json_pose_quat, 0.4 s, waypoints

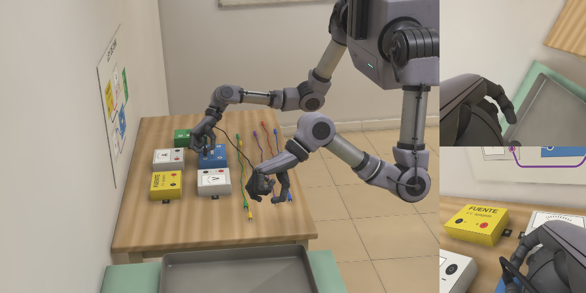R 547 -267 61, -8 62 -78, 99 -4 -14, 0, tips 15 35 109, 22 55 109, 5 45 63, -12 43 56, -28 40 51. L 462 360 207, 21 38 -90, -96 24 -12, 10, tips 16 -29 108, 22 -64 110, 5 -44 74, -11 -40 66, -27 -38 60. Base. Camera 704 1511 918, -11 -90 -42, -99 14 -6
{"right": {"position": [0.547, -0.267, 0.061], "rotation": [0.274, -0.697, -0.635, -0.190], "gripper": 0.000, "thumb": [0.015, 0.035, 0.109], "index": [0.022, 0.055, 0.109], "middle": [0.005, 0.045, 0.063], "ring": [-0.012, 0.043, 0.056], "little": [-0.028, 0.040, 0.051]}, "left": {"position": [0.462, 0.360, 0.207], "rotation": [0.206, -0.609, 0.761, 0.087], "gripper": 0.010, "thumb": [0.016, -0.029, 0.108], "index": [0.022, -0.064, 0.110], "middle": [0.005, -0.044, 0.074], "ring": [-0.011, -0.040, 0.066], "little": [-0.027, -0.038, 0.060]}, "base": [0.000, 0.000, 0.000]}

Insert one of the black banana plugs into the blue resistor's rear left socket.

{"right": {"position": [0.545, -0.266, 0.050], "rotation": [0.275, -0.698, -0.634, -0.189], "thumb": [0.016, 0.043, 0.105], "index": [0.021, 0.048, 0.105]}, "left": {"position": [0.461, 0.360, 0.207], "thumb": [0.016, -0.028, 0.108], "middle": [0.005, -0.044, 0.075]}}
